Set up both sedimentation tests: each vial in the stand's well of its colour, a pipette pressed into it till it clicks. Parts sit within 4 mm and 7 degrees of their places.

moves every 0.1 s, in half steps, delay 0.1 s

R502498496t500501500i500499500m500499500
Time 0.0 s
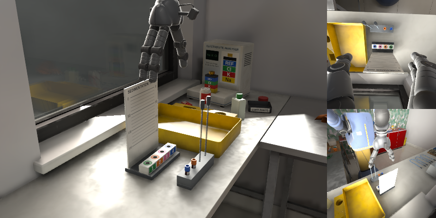C521 R502547457500600500446500416152t500408677i515590678m485590678e607434486

R506486486500502500500t500509500i500491500m500491500
R512466472500506500500t500512500i500488500m500488500
R521462455500516500500t500511499i500489499m500489499
R532478440500526500500t500508499i500490499m500490499
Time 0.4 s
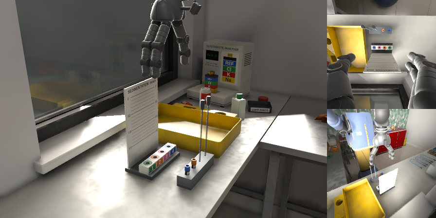C521 R504542451499600500441500419136t500420677i515578678m485578678e608432485

R535502432500532500500t500507500i500489500m500489500e500506506
R536524433500536497500t500506500i500488500m500488500e493514507
R533540436500536497500t500506500i500488500m500488500
R529550440500536500500t500507500i500488500m500488500
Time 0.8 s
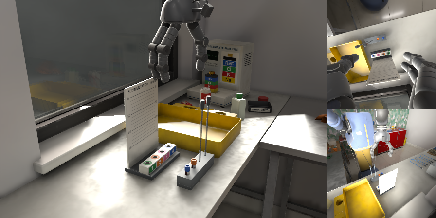C521 R511545439500600501424500435117t500427677i515566678m485566678e608433486

R523560451500536500500t500508500i500488500m500488500
R515568464499534499500t500508500i500488500m500488500e473548518
R508576476497534500500t500509500i500488500m500488500e473552518
R500578489499536501500t500509500i500488500m500488500
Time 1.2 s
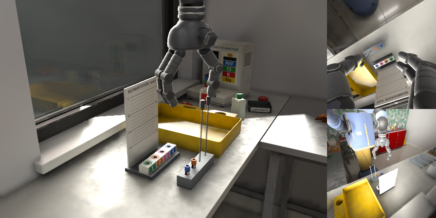C521 R515560430500600501409500459093t500436677i515552678m485552678e603442489

R497580497500536500500t500510500i500488500m500488500
R497582500500536500500t500510500i500488500m500488500
R497582500500534500500t500510500i500488500m500488500e475560515
R500582500500530500500t500512500i500488500m500488500e476558512
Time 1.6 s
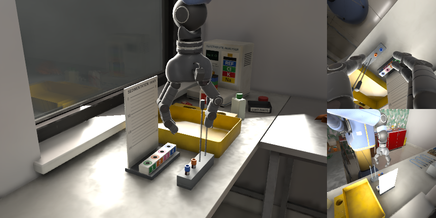C521 R514578429500600500401500486067t500448677i515538678m485538678e596455493

R500572497501522501500t500512500i500488500m500488500e478556512
R500558497501510501500t500512500i500495500m500495500e484544509
R500534497t500512500i500495500m500495500e491526505
R500510497t500512500i500498500m500498500e498512504
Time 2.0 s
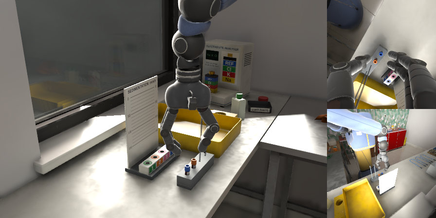C521 R514594430501600500400501499042t500462677i515527678m485527678e592466494

Rt500501500i500497500m500497500e501504504
R503498497t500504499i500495499m500495499
R501498499500502500500i500499500m500499500
R500498497t500508498i500497499m500497499
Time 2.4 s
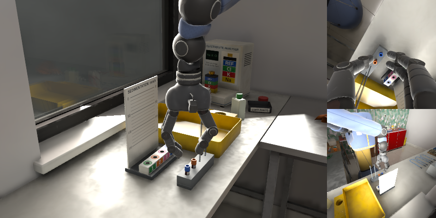C521 R514594430500600500400500500030t500470676i515522678m485522678e591467495

Rt500504500i500502500m500502500
Rt500502500i500499500m500499500
Rt500500501i500502500m500502500
Ri500502501m500502501
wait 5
R502496496
hold
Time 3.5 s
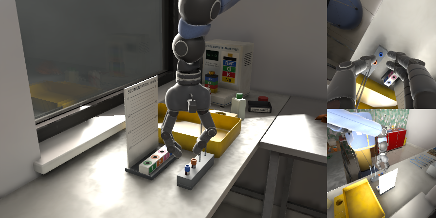C521 R514594429500600500400500500028t500474676i515525678m485525678e591467495

hold
R500500497
R500516497
R503536497
R503548497e490530504
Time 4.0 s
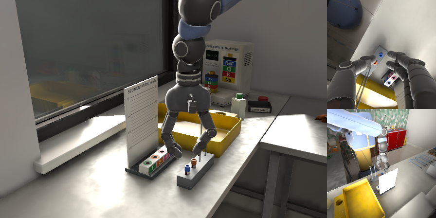C521 R514596429500600500400500500028t500474676i515525678m485525678e591468495

R501548499
R501538499
R503524497
R501510499
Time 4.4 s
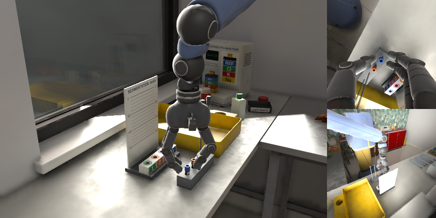C521 R515606429501600500400501500028t500474676i515525678m485525678e588474495

hold
R500498497
hold
Rt500506501m500495501
Rm500496501
